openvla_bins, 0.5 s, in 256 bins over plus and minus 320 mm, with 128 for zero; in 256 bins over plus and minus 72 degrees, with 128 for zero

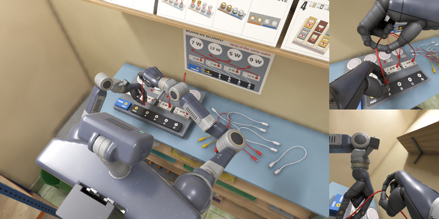R -102 -143 1241, -42 5 91, -60 -77 -24, 0, tips 18 37 106, 21 50 107, 6 45 63, -10 43 56, -22 42 51. L -110 -42 1299, 46 76 46, -51 65 -56, 6, tips 15 -37 124, 24 -58 125, 7 -58 125, -9 -40 59, -21 -41 53. Base. Camera 1202, -9 -54 -83

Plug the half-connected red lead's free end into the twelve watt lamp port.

128 128 128 128 128 128 0 128 126 129 128 130 128 128 128 129 128 127 129 128 128 128 128 128 128 128 128 128 0 128 127 128 128 128 128 128 128 128 128 128 128 128 128 127 128 128 128
